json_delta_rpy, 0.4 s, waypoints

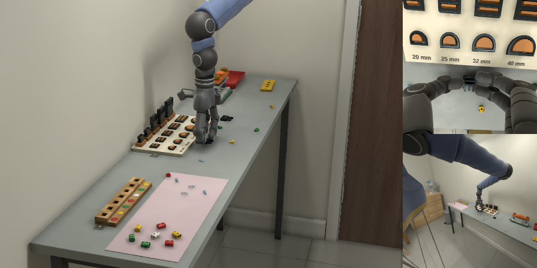R 708 -556 13, -1 0 -100, -70 -72 1, 20, tips 0 -23 158, 15 20 160, -15 20 160. Base. Camera 1591 1065 722, -44 -83 -35, -88 47 1

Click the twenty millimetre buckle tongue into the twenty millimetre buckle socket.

{"arm": {"position": {"x": 0.5, "y": 0.3, "z": 33.1}, "rotation": {"roll": 0.1, "pitch": 0.0, "yaw": 0.0}, "grip": 0.04, "thumb": {"thumb_x": 0.0, "thumb_y": 6.1, "thumb_z": -2.8}, "index": {"index_x": 0.0, "index_y": -4.0, "index_z": -1.9}, "middle": {"middle_x": 0.0, "middle_y": -5.0, "middle_z": -2.9}}, "base": {"forward": 0.1, "left": 0.0, "turn_left": 0.0}}
